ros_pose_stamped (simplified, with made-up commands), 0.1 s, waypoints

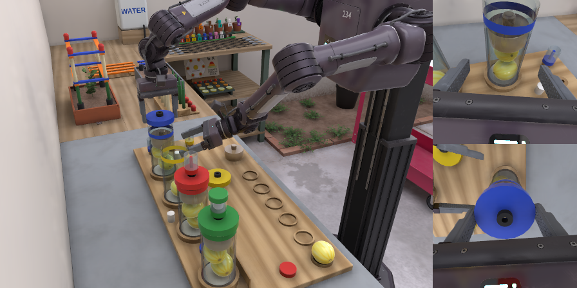R 646 -107 229, 0 0 -100, 99 10 0, 85. L 578 -90 131, 90 -23 -38, -25 -97 0, 104. Base. Camera 766 952 727, -24 -84 -49, -96 27 -1
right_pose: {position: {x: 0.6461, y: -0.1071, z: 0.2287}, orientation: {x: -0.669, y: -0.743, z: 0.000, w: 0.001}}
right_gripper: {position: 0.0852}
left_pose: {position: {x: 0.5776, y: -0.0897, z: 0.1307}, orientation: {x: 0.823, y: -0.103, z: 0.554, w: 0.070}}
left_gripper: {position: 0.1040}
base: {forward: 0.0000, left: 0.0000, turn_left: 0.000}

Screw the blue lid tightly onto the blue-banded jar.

right_pose: {position: {x: 0.6467, y: -0.1097, z: 0.2227}, orientation: {x: -0.669, y: -0.743, z: -0.014, w: 0.017}}
right_gripper: {position: 0.0735}
left_pose: {position: {x: 0.5955, y: -0.0942, z: 0.1235}, orientation: {x: 0.823, y: -0.103, z: 0.554, w: 0.070}}
base: {forward: 0.0003, left: 0.0000, turn_left: 0.000}
